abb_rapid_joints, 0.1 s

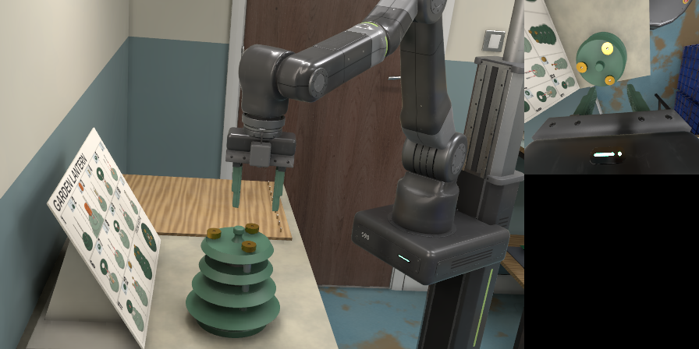R joints -17 41 62 0 78 143, 638 107 1072, 0 0 -100, -81 59 0, 56. Torso joints 483. Base. Camera 1223 917 1478, -56 -76 -34, -82 56 9
MoveAbsJ [-16.8,40.5,61.9,-0.1,77.6,143.0], vmax, fine, tool0;
g_MoveTo 55.9;
Set_torso [482.6];
Set_base [0.0,0.0,0.0];

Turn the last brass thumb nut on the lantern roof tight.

MoveAbsJ [-17.1,36.9,63.3,-0.1,79.9,127.3], vmax, fine, tool0;
g_MoveTo 74.3;
Set_base [-0.1,0.2,0.0];
